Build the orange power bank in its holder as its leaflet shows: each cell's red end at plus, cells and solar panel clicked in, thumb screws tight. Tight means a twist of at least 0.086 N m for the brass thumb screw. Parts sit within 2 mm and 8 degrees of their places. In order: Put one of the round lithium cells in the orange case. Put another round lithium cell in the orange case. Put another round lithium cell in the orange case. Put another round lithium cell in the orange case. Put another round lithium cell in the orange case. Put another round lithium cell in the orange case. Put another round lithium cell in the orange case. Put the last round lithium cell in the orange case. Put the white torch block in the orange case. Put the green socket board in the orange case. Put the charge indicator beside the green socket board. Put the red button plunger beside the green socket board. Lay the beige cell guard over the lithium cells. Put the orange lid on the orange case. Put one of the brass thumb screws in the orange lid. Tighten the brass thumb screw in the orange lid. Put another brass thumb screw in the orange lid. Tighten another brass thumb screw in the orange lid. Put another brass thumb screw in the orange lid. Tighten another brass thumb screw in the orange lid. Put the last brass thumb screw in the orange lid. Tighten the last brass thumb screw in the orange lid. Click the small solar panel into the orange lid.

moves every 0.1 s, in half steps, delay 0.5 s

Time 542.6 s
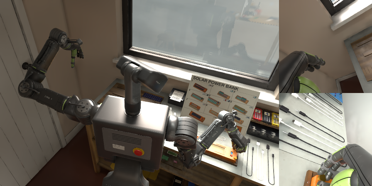C539 R641741431503600498577497436006t515536624i524559625m506556624r490543556l478542551e568735412 L406655519500600499477499403096t515512623i521394624m504394625r487393622l472396602e368654448

R501498499500518500500e499492527
R501498499500532500500e495484548
R501498499500524500500
R501496499
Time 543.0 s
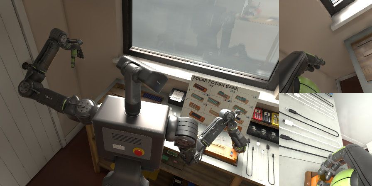C539 R641741431502600497567496425006t515537624i524559625m506556624r490543556l478542551e569734414 L406655519500600499477499403096t515512623i521394624m504394625r487393622l472396602e368654448

hold
hold
R501496499t503517494i498489496m500496499e496498510
R503496500500498500500t501506499i499496499m500499500e492496514
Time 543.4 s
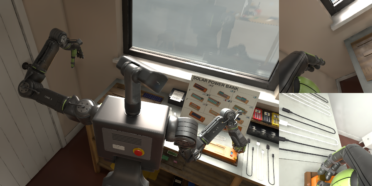C539 R641741432502600497555496417006t515537624i524559625m506556624r490543556l478542551e568732421 L406655519500600499477499403096t515512623i521394624m504394625r487393622l472396602e368654448

R503496500500496500500t500499500i500501500m500501500e492496514
R503498500500490500500t500497500i500503500m500503500e489500506
R501498499501456501500t500496499i500505499m500505499
R500500497501418501500t500495500i500505500m500506500r500498503l500499503e478532431
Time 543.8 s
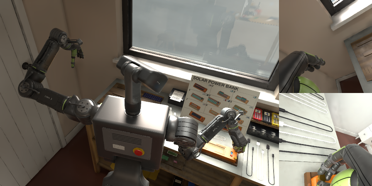C539 R641741432502600497554496416006t515536624i524559625m506556624r490543556l478542551e568732421 L406655519500600499477499403096t515512623i521394624m504394625r487393622l472396602e368654448

R500500497500400500500i500503500m500506500r500497504e484536403
R501500496500398500500m500503501r500498507l501498506
R501500496501398501500l500499503
R501500496503398500500r500499503e509508400
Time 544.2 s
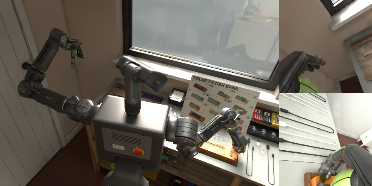C539 R641740432502600498566497425013t515533624i524562625m506560625r490543556l478542551e565733421 L406655519500600499477499403096t515512623i521394624m504394625r487393622l472396602e368654448

R500500497501398499500r500500502l500500502
R501500496500396500500r500500502
R503500497501398501500r500500502
R503500497501398501500r500500502l500500502e550474432
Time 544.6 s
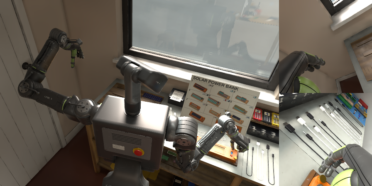C539 R641741431502600499600498492020t515529624i524565625m506565625r490540563l479540556e564738401 L406655518500600499477499403096t515512623i521394624m504394625r487393622l472396602e368654448

R503500497501398501500
R503500497501406501500
R503500497501442501500l501500501
R501500499501480501500
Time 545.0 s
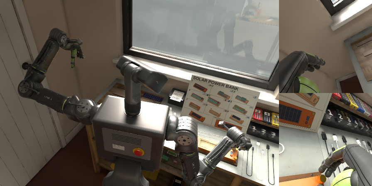C539 R641741431502600500577498563020t515529624i524565625m506565625r490540565l478539558e571736381 L406655518500600499477499403096t515512623i521394624m504394625r487393622l472396602e368654448

R500500500501496501500
hold
hold
R503500500500502500500t500505500i500495500m500495500
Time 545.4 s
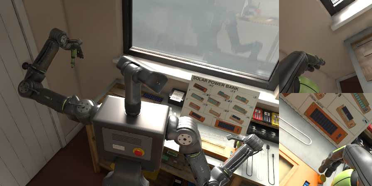C539 R642741431501600501525498597020t515529624i524565625m506565625r490540566l478539559e583730372 L406655518500600499477499403096t515512623i521394624m504394625r487393622l472396602e368654448

R504500501499504501500
R501500501t500505500i500494500m500495500
R500500500500504500500t500504500i499494500m500495500
Rt500502500i499499500m500495500
R500500500500510500500t500499500m500495500
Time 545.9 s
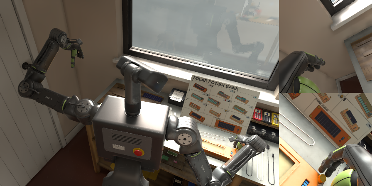C539 R642741431501600502523498597020t515529624i524564625m506564625r490540566l479539560e583730372 L406655518500600499477499403096t515512623i521394624m504394625r487393622l472396602e368654448

R500500500500540500500t501505498i499494498m500498498e470518516
R499500499500572500500t502514496i499490497m499495497r500500497l500500498
R497498500500586500500t502520493i498487496m499494496
R497498500500590500500t503521492i497487495m499492496r500500497l501500497e448528556
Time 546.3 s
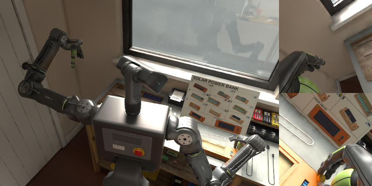C539 R642741431501600502526498596010t515534625i524559626m506558626r490540566l479539560e583730372 L406655518500600499477499403096t515512623i521394624m504394625r487393622l472396602e368654448

R499498501500592500500t505521492i497486495m500492496r500500497l501500497
R500498503499586499500t507522491i496485494r500500497e479512544
R500496503499554499500t508521491r500500497l500500498
Rt510522491r500500497l500500498e504500501
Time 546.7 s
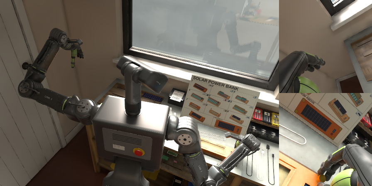C539 R642741431501600501559498580006t513536624i525559626m506556625r490540565l479539559e574735377 L406655518500600499477499403096t515512623i521394624m504394625r487393622l472396602e368654448

R501496499500502500500t510518493i497487495m500494497l500500498
Rt510516495i498489496m500495498r500501497l500501498
R500498500500504500500t510520493i497487495m499494497l500501498
R500498500500518500500t510522491i497485494m499492496
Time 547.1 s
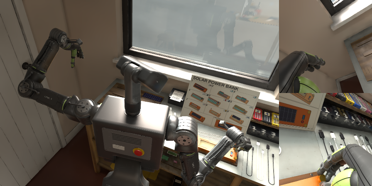C539 R641741431503600500596497529003t510537623i524557626m506554624r490540561l479540555e568738386 L406655518500600499477499403096t515512623i521394624m504394625r487393622l472396602e368655448

R500498500500530500500r500501499l500501499
R500498500500522500500m500493497l500501499
Rt511522491i495485494m500496498r499501499
hold
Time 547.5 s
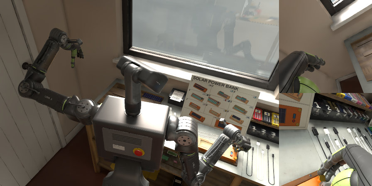C539 R641741431503600500597497526004t511537624i524558626m506555624r490540558l479540553e568738386 L406655518500600499477499403096t515512623i521394624m504394625r487393622l472396602e368654448

Ri495484493r499501499
R503496500499504501500
R501496501499518501500e516496496
R501496501500530500500t512522491i496483493m500498499r500501499e517494497
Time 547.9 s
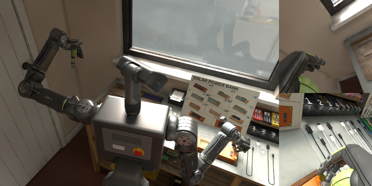C539 R641741431503600500599497511001t511538623i526557626m505551623r490541557l478541551e567738390 L406655518500600499477499403096t515512623i521394624m504394625r487393622l472396602e368654448

R500498500500524500500
hold
hold
Rt513522490i495482492
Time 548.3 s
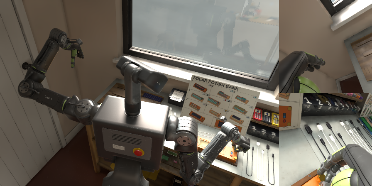C539 R641741431503600500600497508002t511538623i525558626m505551623r490542556l478542551e568738390 L406655518500600499477499403096t515512623i521394624m504394625r487393622l472396602e368654448

R501496501500504500500
R501496501500518500500t514522491i495483493
R501498501500530500500
R501498501500524500500
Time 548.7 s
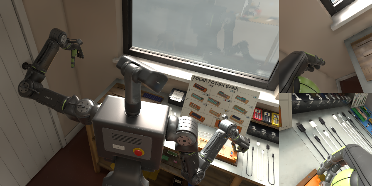C539 R641741431503600499600497495002t511538623i525558626m505552623r490543556l478542551e569738390 L406655518500600499477499403096t515512623i521394624m504394625r487393622l472396602e368654448

hold
Rt514523490m501499500
hold
R500496500500504500500
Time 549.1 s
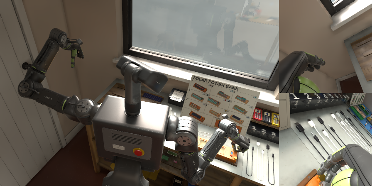C539 R641741431503600499599497487002t512538623i524558626m505552623r490543556l478542551e568738394 L406655518500600499477499403096t515512623i521394624m504394625r487393622l472396602e368654448

R501498501500518500500
R501498501500530500500
R501498501500524500500t514523490i497480491
hold
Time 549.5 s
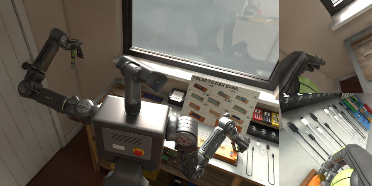C539 R641741431503600499598497479003t512538623i523559626m506552623r490543556l478542551e568738395 L406655518500600499477499403096t515512623i521394624m504394625r487393622l472396602e368654448

hold
hold
R503496506500518500500
R503496506500532500500
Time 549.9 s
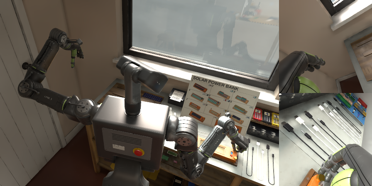C539 R641741431503600499594497466003t512537624i523559626m506552624r490543556l478542551e568738399 L406655518500600499477499403096t515512623i521394624m504394625r487393622l472396602e368654448

R501498504500524500500e510496521
Rt514523490i495480491
hold
hold
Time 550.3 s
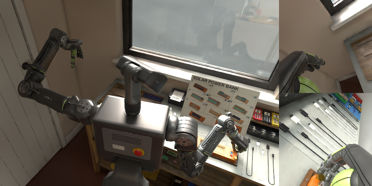C539 R641741430503600498593496463003t513537624i525559626m506551623r490543556l478542551e568737401 L406655518500600499477499403096t515512623i521394624m504394625r487393622l472396602e368654448

R504498504501516501500
R504498504500532500500i494479491
R503496506501524499500
R504496504
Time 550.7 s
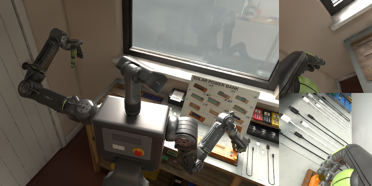C539 R641741431503600498586496450003t513538624i526558626m506552624r490543556l478542551e569737403 L406655518500600499477499403096t515512623i521394624m504394625r487393622l472396602e368655448

hold
R504498504500500500500
hold
Rt511517493i492484492m499500500
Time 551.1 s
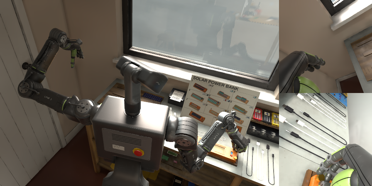C539 R641741431503600497579496438002t513538623i528557626m506552624r490543556l478542551e570736408 L406655518500600499477499403096t515512623i521394624m504394625r487393622l472396602e368655448

R506496506t504506498i497495498m499500500
R506496506500496500500t500499500i500501500m500501500
Rt501497500i501503500m501504500
R506496503501490499500t502495500i501505500m501506500
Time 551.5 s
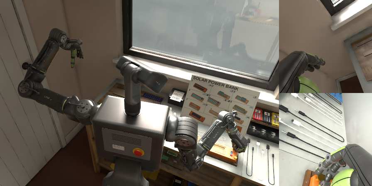C539 R641741431502600498577497437001t513538623i529557626m506551623r490543556l478542551e570736408 L406655518500600499477499403096t515512623i521394624m504394625r487393622l472396602e368655448

R504498501501454499500t503491501i499509500m501512501r500498504l500499504
R504500501500416500500t504491501i498505500m501513502r500499503l500499503e492512419
R501502499499400501500t502496501i496502500m500511502r500498507l501498506
R501500496500396500500t501500500i496499500m500504501r500499504l500499503
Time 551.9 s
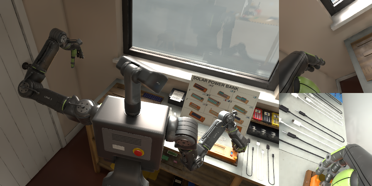C539 R641741431502600497578497438003t511537623i529558626m506552623r490543556l478542551e570736408 L406655518500600499477499403096t515512623i521394624m504394625r487393622l472396602e368655448

R501500496501396501500t500502500m500499500l500500503
R501498496501398501500m500497500r500500502l500500502
R501500496501396501500m500497500r500500502
R503500497503402500500r500500502
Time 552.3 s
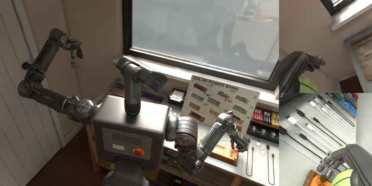C539 R641740432503600498597497475022t515528624i528565626m507565625r490541559l478541554e569738394 L406655519500600499477499403096t515512623i521394624m504394625r487393622l472396602e368654448

R503498497503438500500r500500502l501500501
Rr500500502
hold
R500500500500500500500
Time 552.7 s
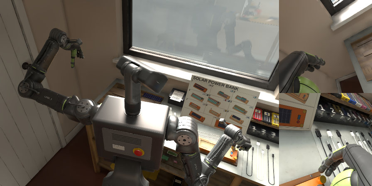C539 R641741431502600500586498550021t515529624i524564626m507566625r490540563l478540558e574734375 L406655518500600499477499403096t515512623i521394624m504394625r487393622l472396602e368654448

Rt500505500i500494500m500495500
R501502499500502500500
Rt500505500i500494500m500495500
R500502497500504500500t500505500i500494500m500495500
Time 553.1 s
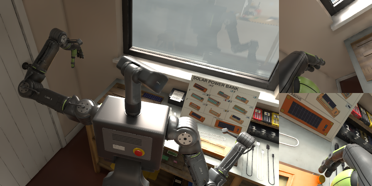C539 R642741431502600501562498578020t515529624i524564626m507564625r490540566l479540559e578731369 L406655518500600499477499403096t515512623i521394624m504394625r487393622l472396602e368654448

Rt500502500i499499500m500495500
R500500500500504500500i499497499m500499500
R500500500500508500500t501509497i498492497m499496497r500500499l500500499
R500500500500534500500t502518493i498488495m499492495r500500497l500500497
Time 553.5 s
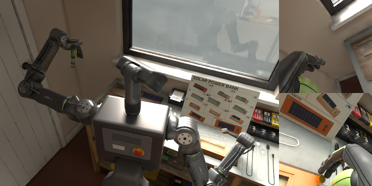C539 R641741431502600501563498578012t515533624i524560626m507560625r490540566l479540559e577731369 L406655518500600499477499403096t515512623i521394624m504394625r487393622l472396602e368654448

R500500500500562500500i498489496
R499498501500576500500i497489496m500493497r500500497
R499498501500574500500r500500497l501501498
R500498500500546500500t506515495l501501498
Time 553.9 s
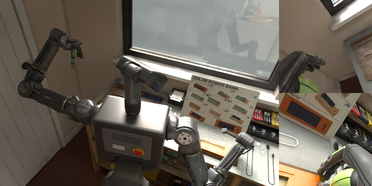C539 R641741431502600502565498576009t515534625i524559626m507558626r490540566l479540559e576732370 L406655518500600499477499403096t515512623i521394624m504394625r487393622l472396602e368654448

Rt508518494i497489496m499491496r500500497l501501498
Rt509516495i498490497r500501497l500500498
Rt510519493i497489496l500500498
R503498500499504499500t510522491i497487495m500490495r500501497l500500498
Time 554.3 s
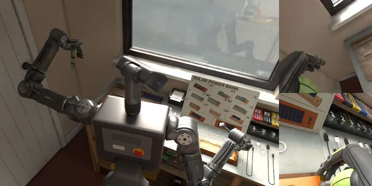C539 R641741431503600501592497540005t511537623i525557626m506557625r490540563l479540556e571736380 L406655518500600499477499403096t515512623i521394624m504394625r487393622l472396602e368654448

R503498500500518500500t510523491i496486494m500490495l500501498
R501498499500530500500r500501498
R500498500499524501500
hold
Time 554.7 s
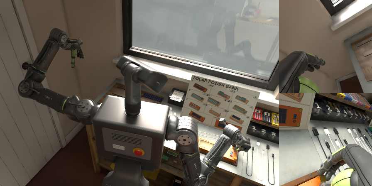C539 R641741431503600501596497527005t511536624i525557626m506556625r490541559l479541554e570737382 L406655518500600499477499403096t515512623i521394624m504394625r487393622l472396602e368654448

R501498499500502500500t513523491r499502499
hold
hold
R500498497500518500500
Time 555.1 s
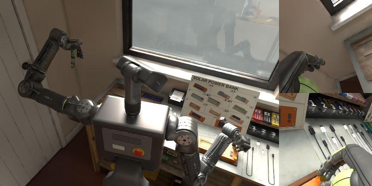C539 R641741431503600500599497513004t510537624i524556625m506556625r490542557l478542551e569738386 L406655518500600499477499403096t515512623i521394624m504394625r487393622l472396602e368654448

R500498497500532500500t514524490
R499498499500524500500
hold
R500498497
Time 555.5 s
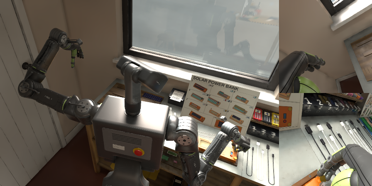C539 R641741431503600500599497511004t510537624i524556625m506556625r490543556l478542551e569738386 L406655518500600499477499403096t515512623i521394624m504394625r487393622l472396602e368654448

Rt515523490m499489494
R500498497499504501500
R500498497499520501500
R500498497500532500500
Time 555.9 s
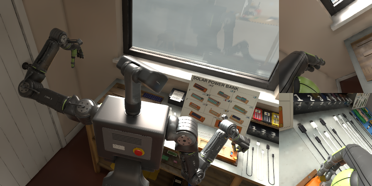C539 R641741431503600500600497496004t510537623i524556625m506557625r489543556l478542551e568738390 L406655519500600499477499403096t515512623i521394624m504394625r487393622l472396602e368654448

R501498499500524500500t515522491i496484494m501492497
hold
hold
hold
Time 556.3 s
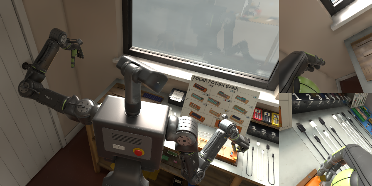C539 R641741431503600499599497490003t511538623i525557626m505555624r489543556l478542551e569738392 L406655518500600499477499403096t515512623i521394624m504394625r487393622l472396602e368654448

R500498500500518500500
R500498500500532500500t514523490i495482492
R501498501500524500500i495480491m500498499
R501498501500510500500
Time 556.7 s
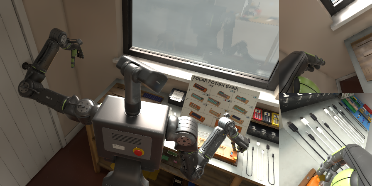C539 R641741431503600499598497480004t513537624i525558626m506555624r489543556l478542551e568738395 L406655518500600499477499403096t515512623i521394624m504394625r487393622l472396602e368654448

Rm500501501
hold
R501498501500502500500i493479490
R503498503500518500500e509496514
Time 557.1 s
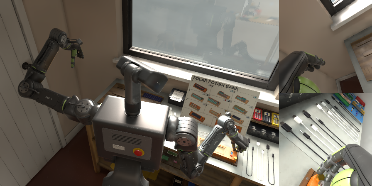C539 R641741431503600498594497466001t514538624i526559626m506549622r489543556l478542551e568738399 L406655518500600499477499403096t515512623i521394624m504394625r487393622l472396602e368654448

R503498506501530501500m500496497
R503498506500522500500i489481491
R503496506
R503498506500502500500
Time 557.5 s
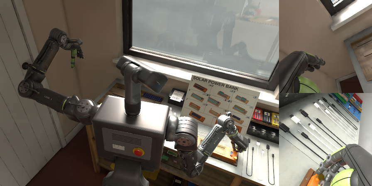C539 R641741430503600498593496464001t514538623i528558626m506550623r489543556l478542551e568738399 L406655518500600499477499403096t515512623i521394624m504394625r487393622l472396602e368654448

R501498504t514521491i498481492m499498499
Ri500482493
Rt513521491i500481492
Ri498479491
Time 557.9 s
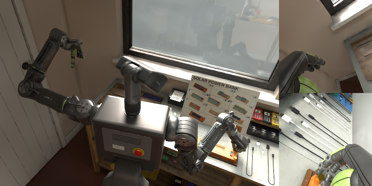C539 R641741431503600497587496451001t513538623i522560626m506548621r489543556l478542551e569737403 L406655518500600499477499403096t515512623i521394624m504394625r487393622l472396602e368654448

R504500507503512500500
R504500510503528500500
R506500511500526500500t509521491i492478490
R504500510
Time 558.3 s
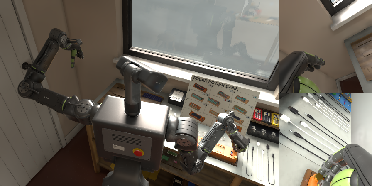C539 R640740430503600498586496450000t516538624i522560626m505547621r489543556l478542551e569737403 L406655518500600499477499403096t515512623i521394624m504394625r487393622l472396602e368654448

hold
Ri504487495
Rt499519492i504492498
hold
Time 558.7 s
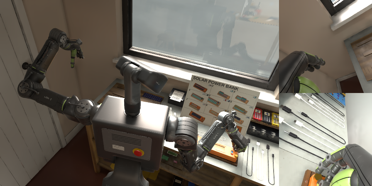C539 R641740431503600498578496438000t515538623i526559626m505547620r489543556l478542551e570736408 L406655518500600499477499403096t515512623i521394624m504394625r487393622l472396602e368654448

Rt498518492
Ri499490496m500500501
hold
Rt499514494i499491496m500502501r500500501
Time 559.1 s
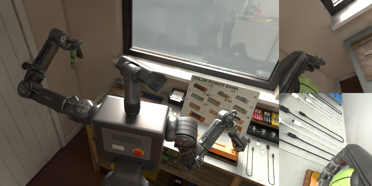C539 R640740431503600497578496437000t520542623i520552624m505546620r489543556l478542551e570736408 L406655518500600499477499403096t515512623i521394624m504394625r487393622l472396602e368654448

R507504507t498504498i500499498m501508503r500498504l500500501
R507504507501496501500t497491501i501508500m501516505r501496505l501498506
Rt497486502i501511501m501519506r500498508l501498507
R504502504500476500500t498484503i501510501r500499506
R501502501500436500500t502487502i501507500l500499504e491514438
